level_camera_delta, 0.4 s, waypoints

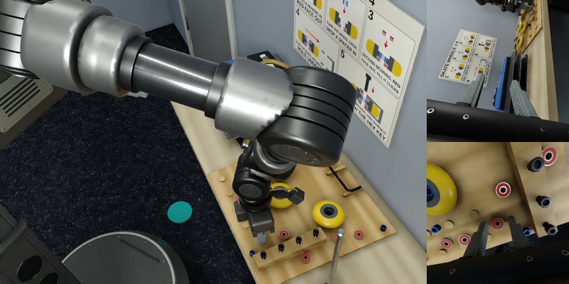R -4 839 468, 0 100 0, 19 0 -98, 36. L -296 723 876, 91 0 -41, 0 100 0, 46. Camera 1605, -10 74 66, 99 13 0

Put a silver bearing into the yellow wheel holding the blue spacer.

R499502500500500500464 L500500500
